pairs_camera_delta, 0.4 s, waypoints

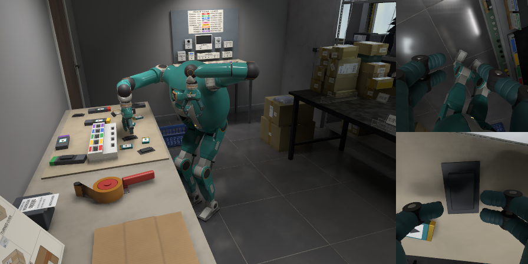R -380 2 1573, 3 93 37, -47 -32 83, 39, tips 0 -29 130, 12 27 131, -12 27 131. L -26 -92 1531, 3 92 39, -98 -4 18, 38, tips 0 28 145, 12 -27 146, -12 -27 146. Base. Camera 637, -3 -92 -38

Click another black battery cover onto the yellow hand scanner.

R: position x=-1 y=+29 z=+12 grip=+1 thumb thumb_x=+0 thumb_y=+0 thumb_z=+0 index index_x=+0 index_y=-1 index_z=+0 middle middle_x=+0 middle_y=-1 middle_z=+0 | L: position x=+0 y=+0 z=+0 grip=+1 thumb thumb_x=+0 thumb_y=+0 thumb_z=+0 index index_x=+0 index_y=+0 index_z=+0 middle middle_x=+0 middle_y=+0 middle_z=+0
